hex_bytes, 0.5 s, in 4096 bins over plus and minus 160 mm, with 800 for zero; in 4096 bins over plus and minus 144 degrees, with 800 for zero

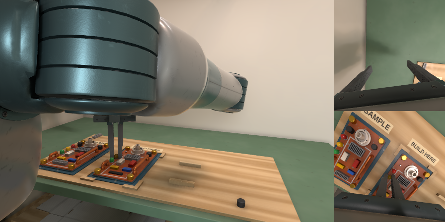R -162 294 685, 0 100 0, 98 0 18, 14. L -475 216 1013, 0 100 0, 100 0 -5, 128. Base. Camera 328, 1 20 98, 100 -3 0

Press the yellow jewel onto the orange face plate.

7FE7FD862800800800FFF7FB8017FA800800800000800800800
